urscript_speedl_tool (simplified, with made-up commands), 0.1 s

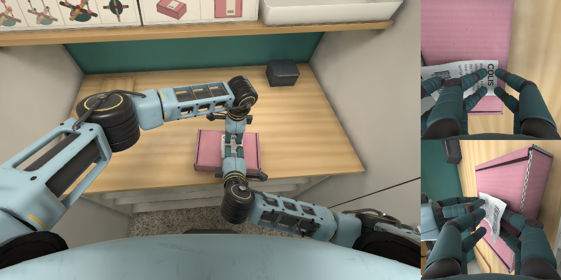R 72 554 266, 6 57 82, -4 82 -57, 20, tips 19 -16 131, 19 20 131, -19 17 131, -19 -16 131. L 79 567 348, 0 100 3, 8 -3 100, 11, tips 19 14 131, 19 -14 131, -19 -14 131, -19 13 131. Base. Head 0 60. Camera 647, 0 86 50, 100 0 0

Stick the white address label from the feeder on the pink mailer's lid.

right: speedl(in_tool([0.004, 0.007, -0.042, 0.00, 0.00, 0.00]), a=5)
right: rq_move(213)
right: set_thumb([0.000, 0.000, 0.000])
right: set_index([0.000, -0.011, 0.001])
right: set_middle([0.000, 0.000, 0.000])
right: set_ring([0.000, 0.000, 0.000])
left: speedl(in_tool([0.000, 0.000, 0.000, 0.00, 0.00, 0.00]), a=5)
left: rq_move(222)
left: set_thumb([0.000, 0.000, 0.000])
left: set_index([0.000, 0.000, 0.000])
left: set_middle([0.000, 0.000, 0.000])
left: set_ring([0.000, 0.000, 0.000])
set_base([0.000, 0.000, 0.00])
set_head([0.00, 0.00])
